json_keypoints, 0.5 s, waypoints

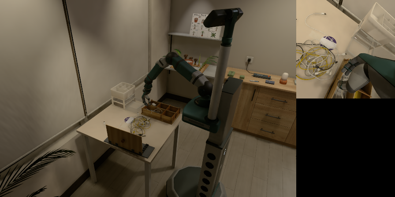R 596 -63 152, -51 7 -86, 85 -12 -52, 25, tips 15 27 124, 23 67 125, 6 67 125. Base. Camera -329 1239 1151, 50 -70 -51, -82 -58 0
{"arm": {"points": [657.2, -71.4, 254.9, 576.5, -59.8, 164.0, 614.7, -65.3, 140.6], "thumb": [14.7, 26.6, 123.8], "index": [23.5, 66.7, 125.0], "middle": [6.3, 66.9, 124.8]}, "base": [0.0, 0.0, 0.000]}

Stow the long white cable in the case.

{"arm": {"points": [674.7, -21.7, 242.3, 594.1, -11.1, 151.2, 632.9, -16.2, 127.7], "thumb": [14.6, 26.2, 123.7], "index": [23.4, 66.8, 125.1], "middle": [6.3, 67.1, 124.9]}, "base": [0.1, 0.0, 0.000]}
